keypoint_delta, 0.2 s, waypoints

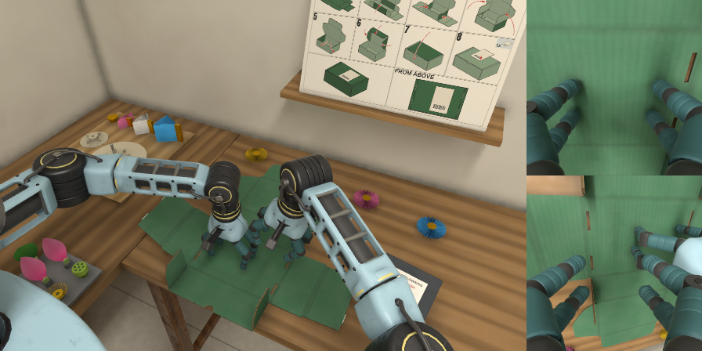R 10 635 516, -22 96 17, -87 -27 42, 54, tips 19 -36 131, 19 35 131, -19 35 131, -19 -35 131. L -95 733 566, -1 100 0, -89 -1 46, 70, tips 19 45 131, 19 -42 130, -19 -46 130, -19 43 131. Base. Camera 1509, -2 66 75, 100 3 0

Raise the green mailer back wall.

R511498552556492482543523488t500500500i500500500m500500500r500500500 L498512501498500501506500497t500499500i500498500m500502501r500500501 B500500500
